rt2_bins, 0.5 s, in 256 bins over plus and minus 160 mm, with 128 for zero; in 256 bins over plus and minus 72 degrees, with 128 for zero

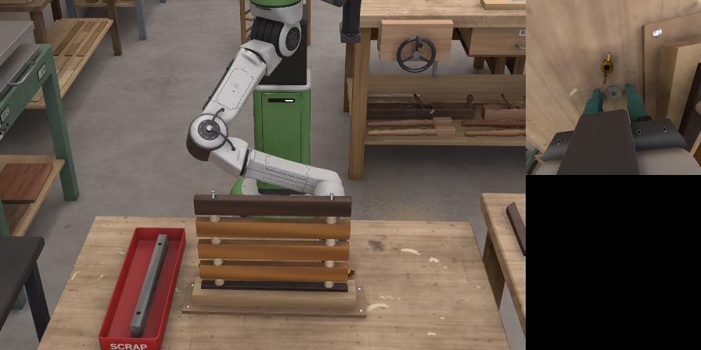R 726 144 752, 0 0 -100, 100 0 0, 43. Base. Camera 2206 87 1967, -85 -6 -53, -6 100 -2

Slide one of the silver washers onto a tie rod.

0 128 128 128 128 128 128 255 128 128 128
